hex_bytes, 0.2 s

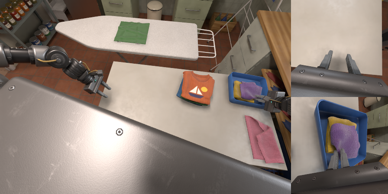R 680 686 328, -1 80 60, 5 -60 80, 8. L -222 640 343, 49 86 -11, -22 0 -98, 43. Base. Camera 1529, 0 90 44, 100 0 0

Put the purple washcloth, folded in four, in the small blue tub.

8047BB801827800803F1D8008008008008008009AE800800800
